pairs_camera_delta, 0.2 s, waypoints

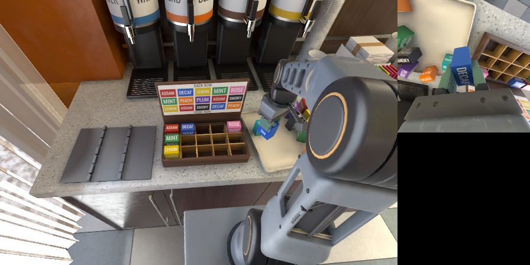R 235 -32 629, 1 60 80, -83 45 -33, 32. Base. Head -4 53. Camera 645, 0 -60 -80

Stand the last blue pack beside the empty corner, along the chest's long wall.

position x=-26 y=+5 z=-4 rotation rx=+0.3 ry=+14.5 rz=+20.0 grip=-2 | base forward=+0 left=+0 turn_left=+0.0
